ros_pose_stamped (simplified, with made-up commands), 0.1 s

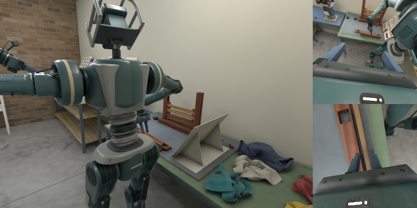R 220 -324 94, -37 0 -93, 0 100 0, 30. L 362 258 528, -3 -86 -51, -100 4 -1, 110. Base. Camera -667 383 620, 71 -65 -26, -67 -74 3
right_pose: {position: {x: 0.2197, y: -0.3243, z: 0.0939}, orientation: {x: 0.001, y: -0.982, z: 0.002, w: 0.191}}
right_gripper: {position: 0.0297}
left_pose: {position: {x: 0.3624, y: 0.2580, z: 0.5280}, orientation: {x: 0.601, y: -0.629, z: 0.343, w: 0.354}}
left_gripper: {position: 0.1100}
base: {forward: 0.0000, left: 0.0000, turn_left: 0.000}

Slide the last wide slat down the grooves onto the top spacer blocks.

right_pose: {position: {x: 0.2188, y: -0.3239, z: 0.0849}, orientation: {x: 0.001, y: -0.982, z: 0.002, w: 0.191}}
